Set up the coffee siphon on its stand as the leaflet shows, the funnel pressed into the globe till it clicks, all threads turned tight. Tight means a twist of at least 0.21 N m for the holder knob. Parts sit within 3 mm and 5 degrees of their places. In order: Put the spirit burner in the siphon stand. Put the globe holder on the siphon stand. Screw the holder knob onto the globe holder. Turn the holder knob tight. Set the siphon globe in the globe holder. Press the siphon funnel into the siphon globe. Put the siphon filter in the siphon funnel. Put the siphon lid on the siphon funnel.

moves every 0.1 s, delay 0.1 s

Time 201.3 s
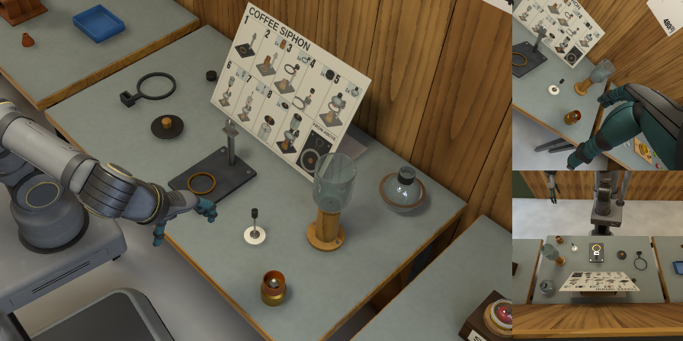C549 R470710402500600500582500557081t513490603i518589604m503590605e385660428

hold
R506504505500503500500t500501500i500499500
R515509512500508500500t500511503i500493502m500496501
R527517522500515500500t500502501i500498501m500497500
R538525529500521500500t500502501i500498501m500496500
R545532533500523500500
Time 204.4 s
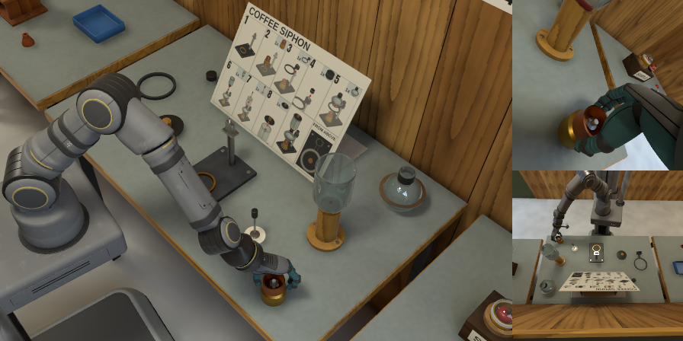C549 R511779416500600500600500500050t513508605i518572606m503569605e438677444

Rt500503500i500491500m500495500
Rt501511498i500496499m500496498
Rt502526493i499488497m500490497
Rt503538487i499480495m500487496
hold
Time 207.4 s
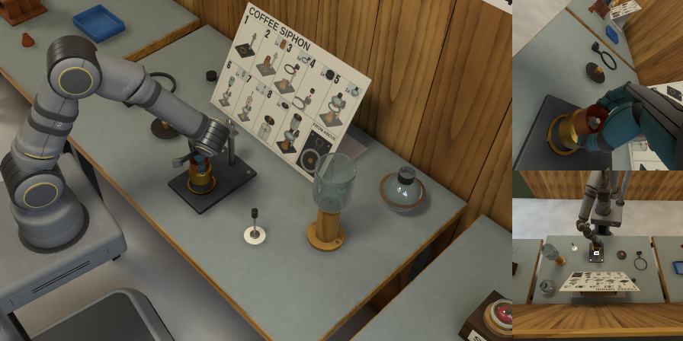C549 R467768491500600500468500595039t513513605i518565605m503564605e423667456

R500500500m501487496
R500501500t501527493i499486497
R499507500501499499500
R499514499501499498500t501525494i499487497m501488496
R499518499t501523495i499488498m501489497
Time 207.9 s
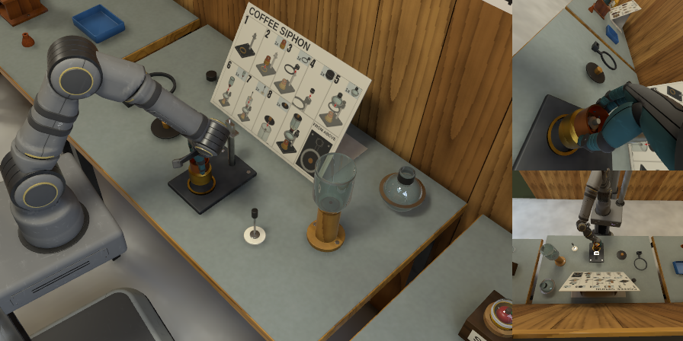C549 R467769491501600501467500595039t513513605i518565605m503564606e423667457

R499517499501500499500t501522495i499489498
R500514500t501521495i499490498
R500511500t501521496
R500507500
Rt501524495i499488498
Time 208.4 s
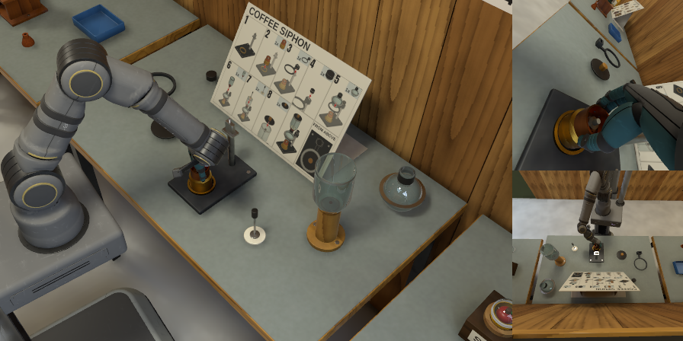C549 R467775491502600502467499594040t513512605i518565605m503564606e426670458

hold
Rt501526494i499487498m501488497
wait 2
Rt500513498i500493499m501494498
R501501500500499500500t501500500i500500499m500499500
Rt500499500i500501500m500501500
R501499500t500498500i500502500m500501500
R500488500t500498500i500502500m500502500
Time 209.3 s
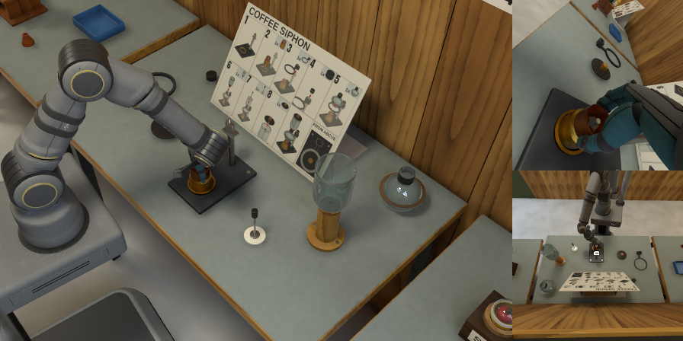C549 R467775491502600502466499594043t513510605i518567605m503566606e427670458

R499474501500497500500t500498500i500503500m500503500
R493458506500486500500t500494500i500507500m500508500
R486450512500473500500t500496500i500505500m500506499
R476451522499463500500i500503500
R467457530499458501500
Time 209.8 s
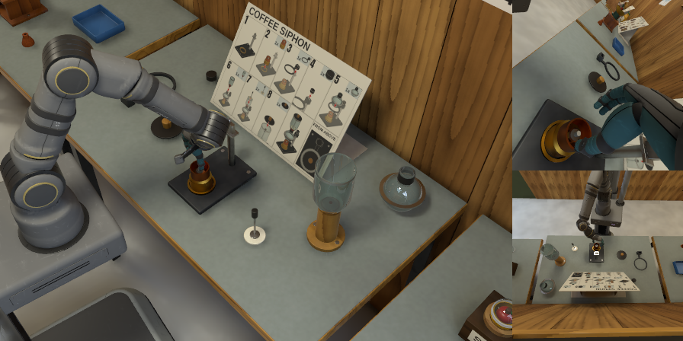C549 R464763494502600502451499587055t513506605i518573605m503573605e421666456

R460469538499456501500
R455481543499456501500
R453495547499456501500m501500500
R452507548499456501500
R453519548499456501500e505518538
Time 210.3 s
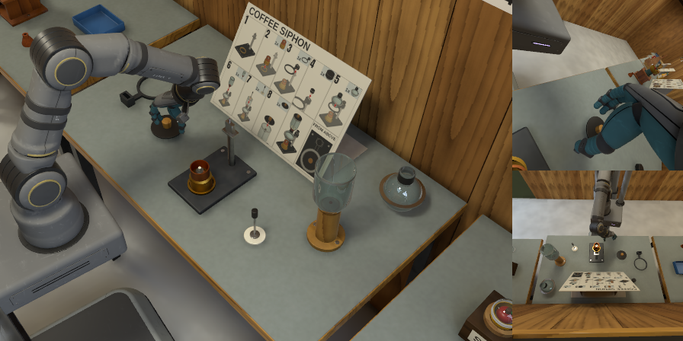C549 R448752509501600501410500544055t513505605i518573605m503573605e417666460

R455527547499456500500t500501500
R457535546500457500500
R460539546500457500500
R462543545500457500500
R464544544500458500500
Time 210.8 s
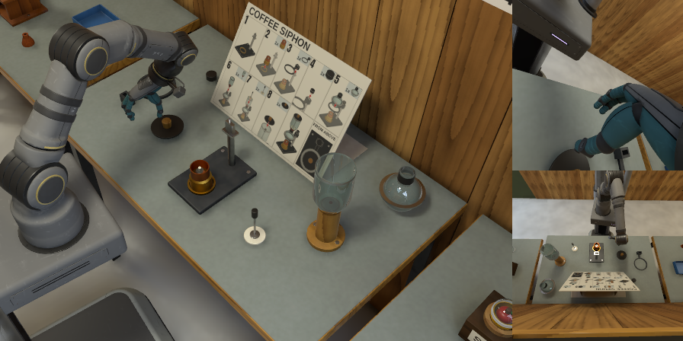C549 R430764528500600500401500484055t513506605i518573605m504573605e419675477

R470539537500464500500
R477531529500472500500
R487519517501483499500
hold
hold
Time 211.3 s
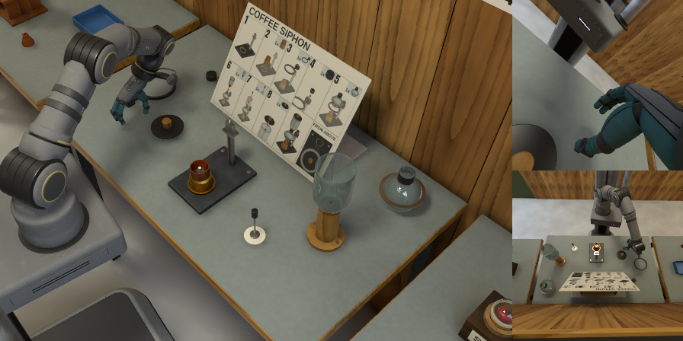C549 R420777540500600499417500444055t513506605i518573605m504573605e418692493

R500501500
R500501500500500500500
hold
hold
hold
B503503504
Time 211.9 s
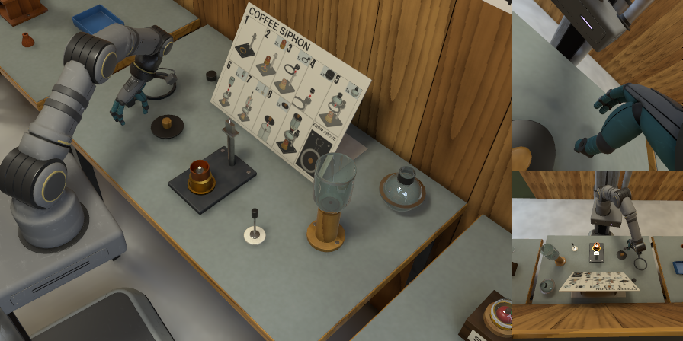C549 R419778541500600500417500444055t513506605i518573605m504573605e418692494

B513510514
B526521528
B536529539
B539532543
R500500500 B535528538
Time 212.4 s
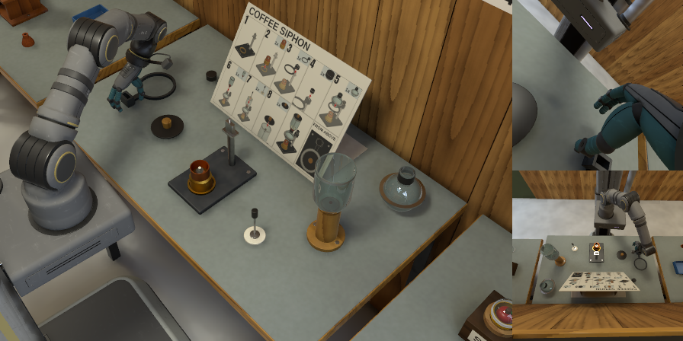C549 R414778557500600500422500437055t513506605i518573605m504573605e417692507

B524519527
hold
hold
hold
hold
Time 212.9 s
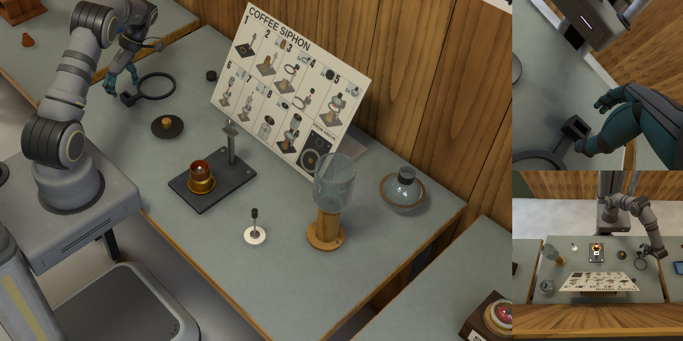C549 R409778568500600500426500432055t513506605i518573605m504573605e414692522

R501509500i500498500m500499500
R502518499500499501500t500506500i500493500m500493500
R502525499t500511500i500488500m500488500
R502526499t500511500i500488500m500488500
R501518500t500511500i500488500m500488500
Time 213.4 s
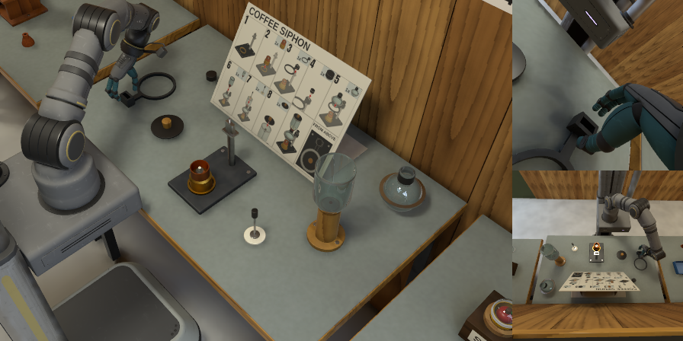C549 R410783568500600500427499432040t513512605i518565605m504565605e415695523

R501510500t500510500i500489500m500489500
Rt500510500i500495500m500495500
Rt500504500i500500499m500495500
Rt500506498i500495498m500498499
Rt502520493i499485495m500493497
Rt504532486i499477492m500489495
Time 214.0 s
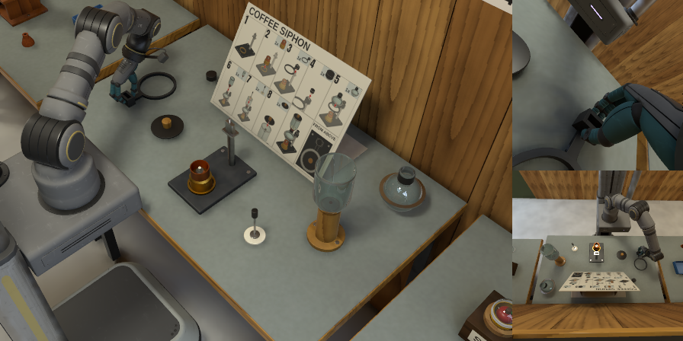C549 R410786568500600500427500432021t513522605i518555605m504555605e416698524

Rt505535482i499476490m500488494
Rt505536482i498476489m500487494
Rt504535483m500487495
R500495500500503500500t504532485i499477490
R501484499500508500500t504530487i497480492m501489496
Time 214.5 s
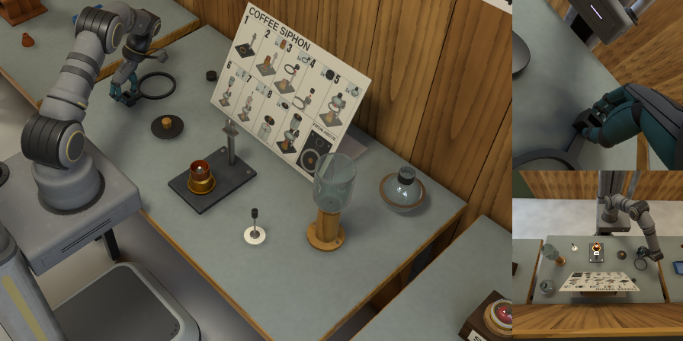C549 R410786568500600500427499432018t513523604i519553605m503554605e416698524

R503472497500517500500t504527489i498482493m501490496
R507461494500528500500t503524491i502484494m501492497
R511457490500537500500t500521492i504485495m500494498
R516455487500542500500t499520493i501486496m500495498
R520457483500544500500t499518494i500488496
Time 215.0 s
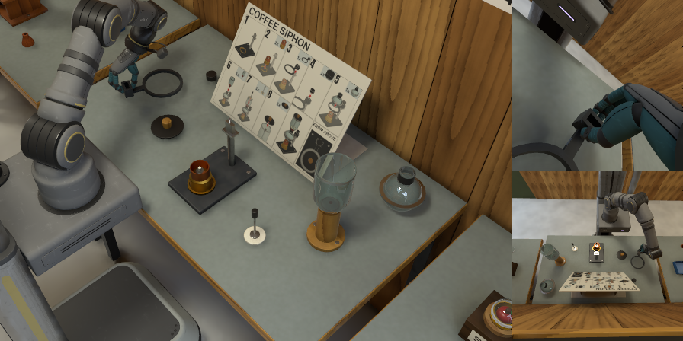C549 R412774566500600500409500458018t514522604i518553605m504553605e418688518

R523459480500544500500
R526462477500544500500e492461455
R529464474500543500500t502519494
R531466473500543500500t503522493i499487496
R533468472500543500500t503524492i499486495m500493497
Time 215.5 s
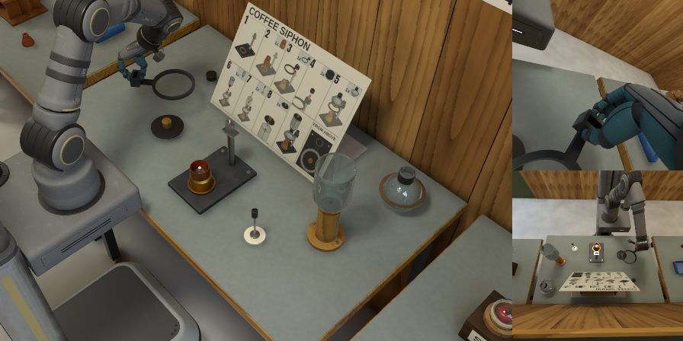C549 R422758558500600500402500518019t512522604i518553605m504554605e417671500

R534470471500544500500t503525491i499485495m500492497
R536472470500544500500t503524492
R538474469500544500500m500493497
R539476468499543500500
R541479468499543501500t503522492i499487495
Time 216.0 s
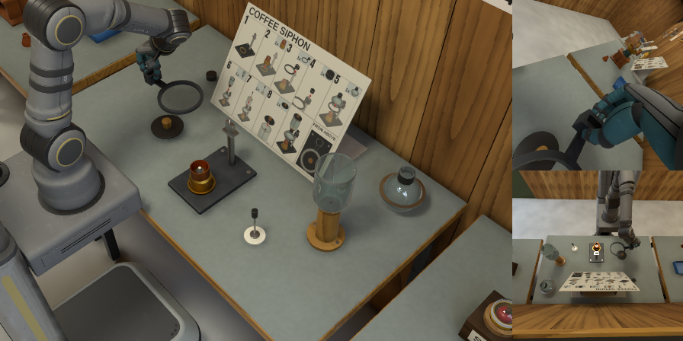C549 R436746546500600501430500571018t512522604i518553605m504553605e410661482

R542481467499543501500
R544484466500544500500t503521493
R546487465500544500500
R546490464500543499500
R548493464500543500500t503523492
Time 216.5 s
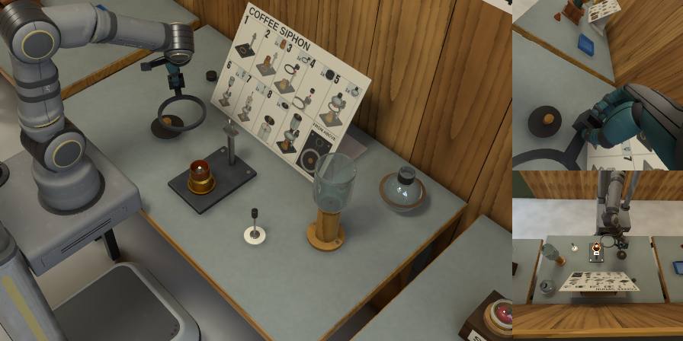C549 R453739533500600501484499599019t513522604i518553605m503553605e403659470

R548495463499543500500
R549497462499544500500
R549498461499544499500
R549500461499543499500
R545501464500539499500
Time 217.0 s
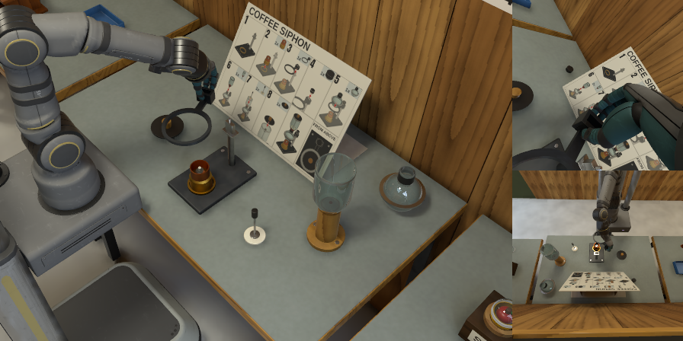C549 R473737518500600500543500590018t513522604i518553605m503553605e399658465

R538503470500532499500
R527503479500523499500
R515502488
R507501495499506500500
hold
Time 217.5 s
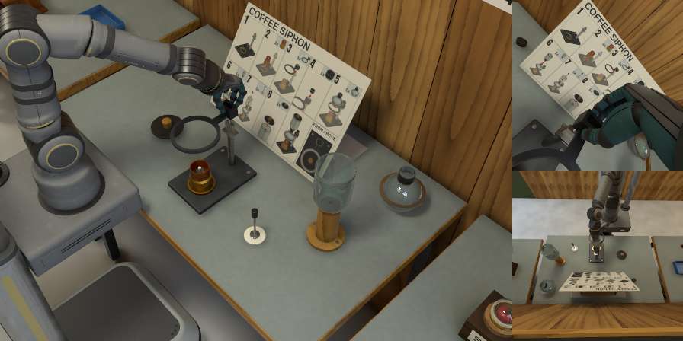C549 R485738508500600501573499569018t513522604i518553605m503553605e400658466

hold
hold
R500510501500499501500
R500519502501498502500
R500525503501498503500
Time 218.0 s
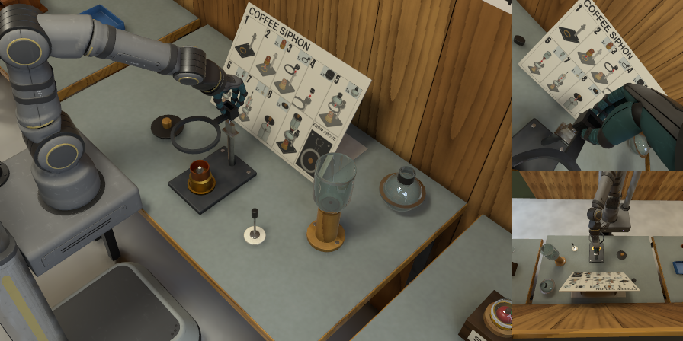C549 R485738508500600500573500568018t513522604i518553605m503553605e401658466

R500524502
R500521501500499501500
R500519500
R501517500
R500516499
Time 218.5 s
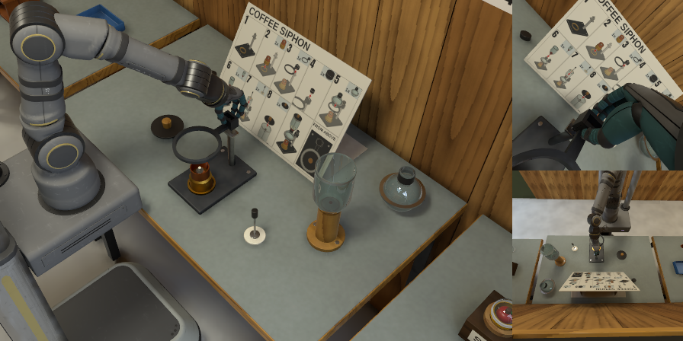C549 R485748509498600501572501570018t513522604i518553605m503553605e406659470

R500514500
R500512500
R500508500
hold
hold
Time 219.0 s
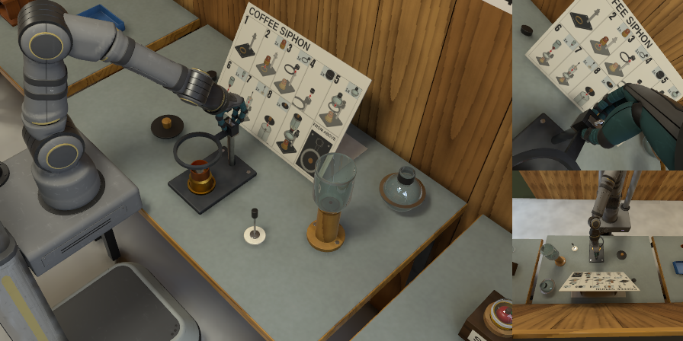C549 R485753509498600501572501569018t513522604i518553605m503553605e409659471

Ri499486495
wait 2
R500502500t501512497i500493498m500497499
Rt501500500i501500500m500499500
R500502500500499500500t500499500i500501500m500501500
R500500500t500499500i500502500m500502500
R500489500t500498500i500502500m500502500
R500474501500501500500t500498500i500503500m500503500
R499457507t500493500i500509500m500508500
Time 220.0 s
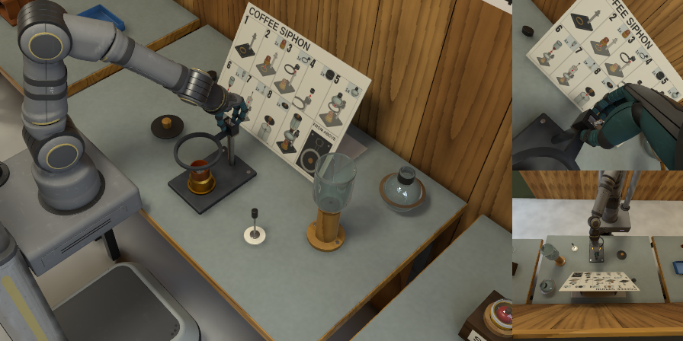C549 R485752509498600501571501570024t513519605i518556605m503556605e409659471

R496446515t500489500i500514500m500514500
R491444529t500485500i500517500m500517500
R486448541t500488500i500513500m500514500
R482459553500501500500
R479470560500502500500
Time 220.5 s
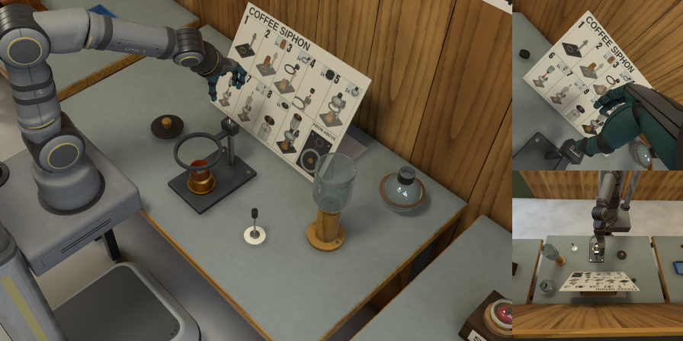C549 R483733516498600501572501570055t513506605i518573606m503573605e400658467

R476484566500502500500
R474496568500503500500i500501500
R474508569
R475518567501503500500
R477528565501503500500
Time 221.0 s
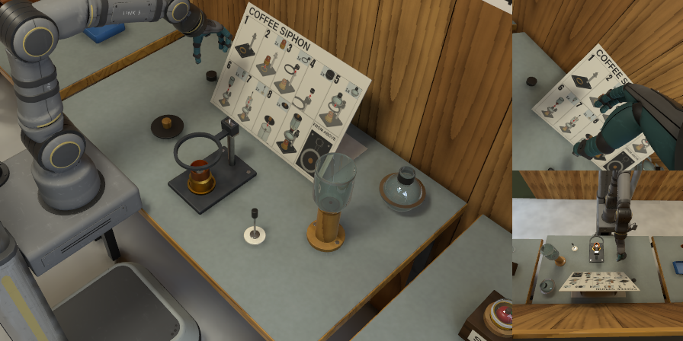C549 R472727544498600500574501567061t513502605i518576606m503576605e401658471

R480536562501504500500
R483543559500504500500
R487548557500504499500
R491552553500505499500
R494556550501505499500
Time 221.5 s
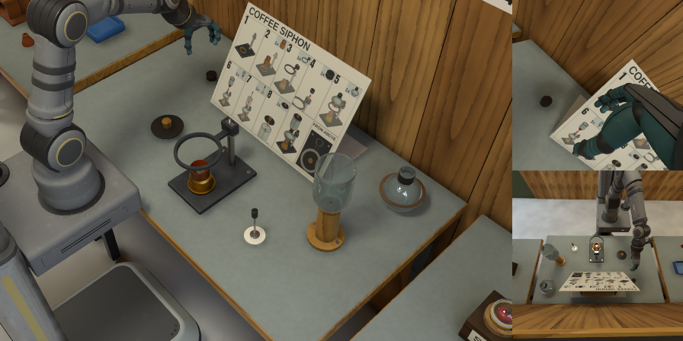C549 R465742569498600500577501563061t513502605i518576606m503576605e411662485

R499559546501506499500
R503561543501506499500
R507563539500506499500
R510562535500506499500
R511554528500505499500
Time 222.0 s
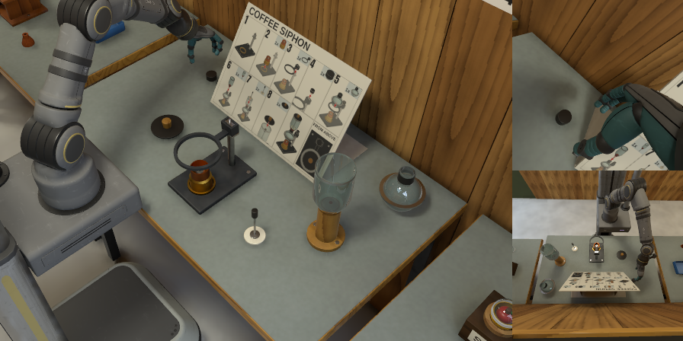C549 R464765587499600500582501557061t513502605i518576606m503576605e416676507

R510543521500504499500
R508526511501503499500
R505513505
hold
hold
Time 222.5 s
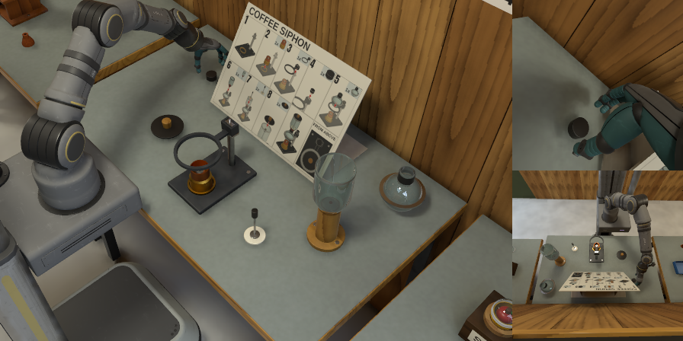C549 R467779594500600500585500553061t513502605i518576606m503576605e418689518

hold
hold
R500509500t500505500i500496500m500494500
R500518500t500510500i500490500m500489500
R500525500t500511500i500489500m500488500
R501524500t500510500i500489500m500488500
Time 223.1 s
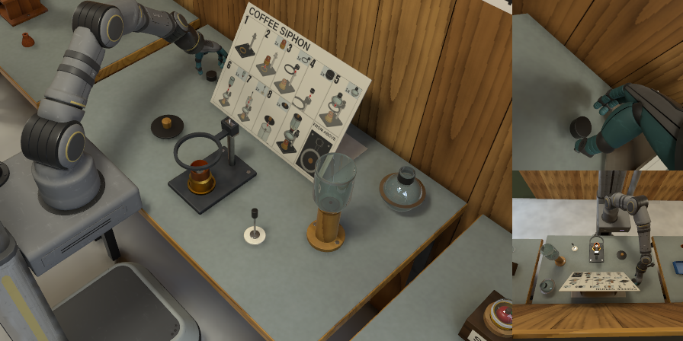C549 R467782594500600500585500553049t513508605i518570606m503569605e418690519

R501517500t500510500i500488500m500489500
Rt500510500i500494500m500495500
Rt500503500i500494500m500496500
Rt500499500m500499500
R500501499t501512496i499489497m500495498
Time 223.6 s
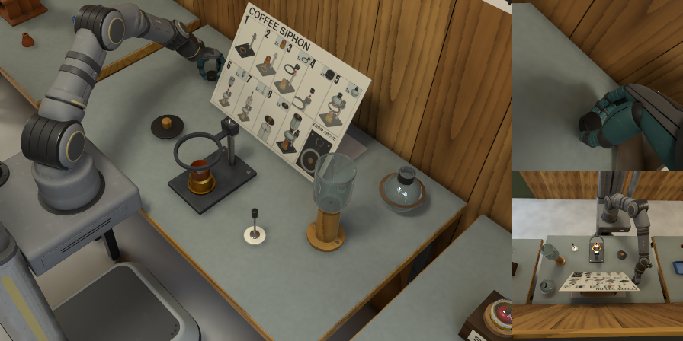C549 R468787594500600500585500553028t513518605i518559606m503558605e417694522

Rt502526491i499482494m500491497
Rt503531488i499480492m500490496
Rt503528490i499482493
Rt503526491m501490497
Rt502524492i500483494
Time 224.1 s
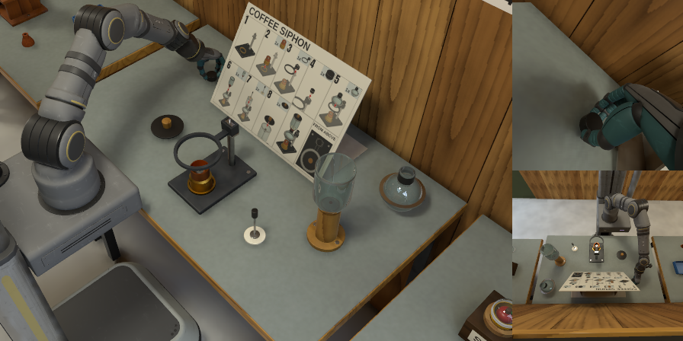C549 R468787594500600500585500553023t513520604i517556605m503557605e417694522

R500492500t502520494i500486496m501493498
R499479499t501516496i500489497m501495498
R496461495500499500500t501512497i499492498m500496499
R491445489499497500500t501509498i500493498m500496499
R485436481499495500500t501507499i500494499m500497500
